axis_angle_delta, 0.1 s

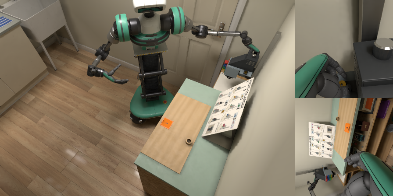R 347 -250 1103, -22 96 16, 71 27 -65, 96, tips 15 -12 123, 21 106 124, 4 106 125, -13 107 122, -28 104 102. L 289 785 955, 45 -18 -87, -42 -91 -4, 8, tips 15 -29 125, 16 -61 125, 6 -43 74, -10 -40 66, -21 -39 60. Base. Camera 1292 -201 2064, -59 7 -81, 17 98 -4

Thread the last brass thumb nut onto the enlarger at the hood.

right position: 0.0 0.0 0.0; thumb: 0.0 0.0 0.0; index: 0.0 0.0 0.0
left position: -0.7 1.5 0.1; rotation: 0.64 -0.49 0.59 0.1; gripper: 1.0; thumb: 0.0 0.0 0.0; index: -0.1 -0.3 0.1; middle: 0.0 0.0 0.0; ring: 0.0 0.0 -0.1; little: 0.0 0.0 0.0
base: 0.0 0.0 0.0
